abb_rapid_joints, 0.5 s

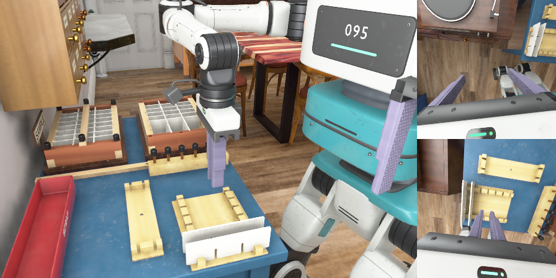R joints 91 30 -93 112 -90 87 96, 386 -84 873, 0 -1 -100, -23 -97 1, 18. L joints 110 69 -81 125 112 -108 59, 330 290 1029, 0 0 -100, 0 -100 0, 128. Torso joints 318. Base. Camera 676 406 1263, -43 -77 -47, -87 49 0
T_ROB_R: MoveAbsJ [91.3,29.6,-93.4,112.3,-89.9,87.4,95.8], vmax, fine, tool0;
T_ROB_R: g_MoveTo 18.2;
T_ROB_L: MoveAbsJ [109.8,69.2,-81.5,124.6,112.0,-107.8,59.4], vmax, fine, tool0;
T_ROB_L: g_MoveTo 128.0;
Set_torso [317.9];
Set_base [0.0,0.0,0.0];

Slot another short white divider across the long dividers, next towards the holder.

T_ROB_R: MoveAbsJ [86.7,17.9,-95.8,101.8,-94.5,84.0,97.3], vmax, fine, tool0;
T_ROB_L: MoveAbsJ [109.9,69.3,-81.4,124.6,112.0,-107.8,59.3], vmax, fine, tool0;
Set_base [-0.1,0.0,0.0];
